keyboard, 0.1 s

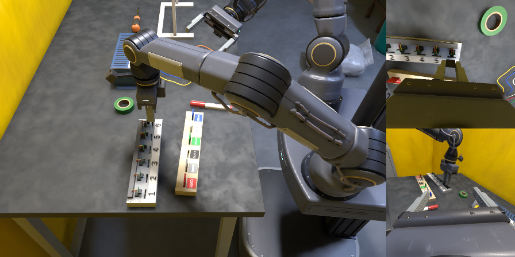R 35 539 818, -63 15 -76, -76 -31 57, 110. L -117 642 608, 0 100 0, 0 0 100, 24. Camera 1517, 0 76 65, 100 0 0

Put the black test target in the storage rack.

L> d11 r6 s11 e1 x11
